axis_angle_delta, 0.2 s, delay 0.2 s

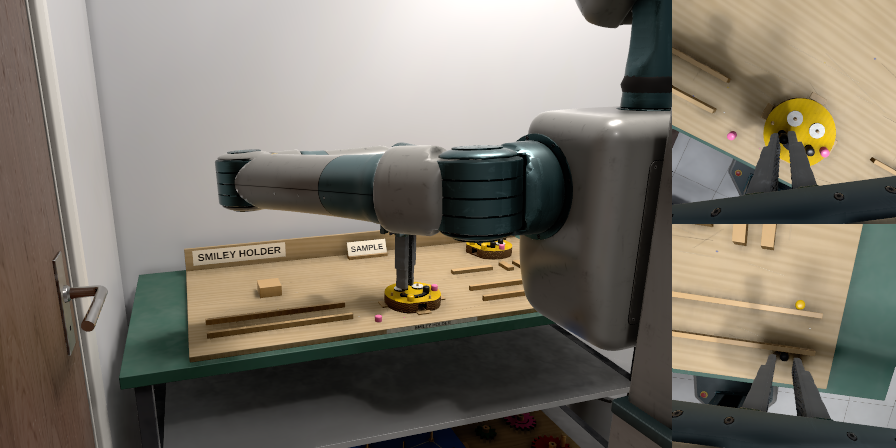R 407 -291 865, -1 0 -100, -8 -100 0, 26. L 485 126 889, 0 0 -100, 55 -84 0, 14. Base. Camera -504 631 1334, 91 -32 -28, -34 -94 -1

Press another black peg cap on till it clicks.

right position: 0.0 0.0 -0.1; rotation: -0.67 0.30 0.68 0.2
left position: 0.0 0.0 0.0; gripper: 0.0
base: 0.0 0.0 0.0
